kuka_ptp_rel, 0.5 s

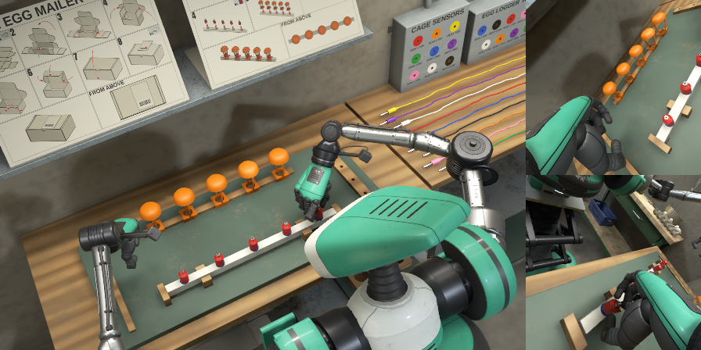R joints 118 41 -93 91 133 -80 -74, 504 -75 71, 0 2 -100, -51 86 1, 16, tips 17 26 106, 17 69 108, 6 44 74, -10 40 66, -22 39 60. L joints 150 83 -107 99 104 -77 -8, 534 389 181, 0 1 -100, -90 44 0, 17, tips 17 -25 106, 17 -70 108, 6 -44 74, -10 -40 66, -21 -39 59. Torso joints 111. Base. Camera -423 447 1306, 65 -27 -71, -46 -88 -9

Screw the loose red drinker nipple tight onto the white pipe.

R: PTP_REL {A1 1.37, A2 -18.49, A3 -3.25, A4 -15.66, A5 -3.33, A6 -29.05, A7 -46.61}
R: GRIP(16.1)
L: PTP_REL {A1 0.10, A2 -0.04, A3 0.08, A4 0.01, A5 0.01, A6 -0.11, A7 0.07}
